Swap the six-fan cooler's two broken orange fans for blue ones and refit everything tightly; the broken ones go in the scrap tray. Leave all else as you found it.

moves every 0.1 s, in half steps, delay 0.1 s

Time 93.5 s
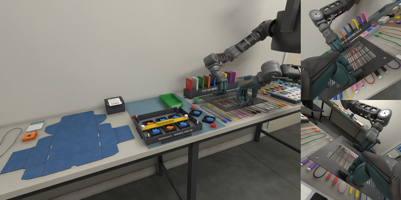C523 R608597510500600500534500406006t516536624i522558625m504558625r487558621e659551594 L625598463500600500534500406006t515466624i522444626m504444625r487444622e718558424

R521552469 L519550468
R517556474e506502483 L516556472
R508548486e498494492 L510550485
R500534496e495490499 L502536496
R498526501e496494500 L498524501
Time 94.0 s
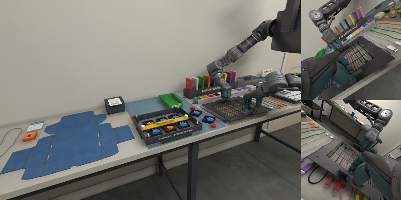C523 R612610504500600500534500406006t516536624i522557625m504558625r488558621e660552589 L629611458500600501534500406006t515466624i522444626m504444625r487444622e722560424

R498518501e497496499 L500518500
R500510500e499498498 L502512499
hold
L499500498
hold
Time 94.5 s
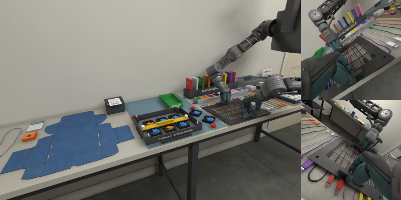C523 R612613504500600500534500406006t516536624i522557625m504558625r488558621e660551589 L629614458500600500534500406006t515466624i522444626m504444625r487444622e722560425

Rt502519493i499488496m500496499r501497499 Lt502481493i499510496m501505498r501506497
Rt500506498i499496499m500498500r500499500 Lt500493499i500504499m500502500r500502499
Rt500499500i500501500m500501500r500501500 Lt500501500i500499500m500499500r500499500
Rt500497500i500503500m500503500r500503500 Lt500503500i500497500m500497500r500497500
R498504501t500495500i500505500m500505500r500505500 Lt500505499i500495499m500495499r500495500
Rt500483500i500517500m500517500r500512500 Lt500516499i500482499m500482499r500486500
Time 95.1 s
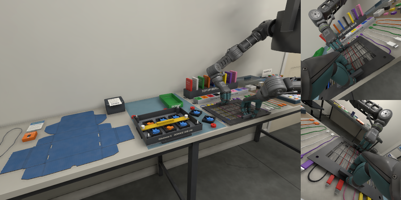C523 R611613504500600500534500406011t516534624i522559626m504560625r488560622e660551589 L629614457500600500534500406012t515468625i522442626m504441626r487442622e722560425

Rt499481500i500520499m500513500r500512500 Lt500513500i499481500m500484500r500484500
Ri499519499m500510500r500510500 Lt500508500i499488500m500489500r501488500
Rt500497500i499513499m500504500 Li499498500
Rt500502500i499506499m500504500 Li500501500
Ri500497501m500504501
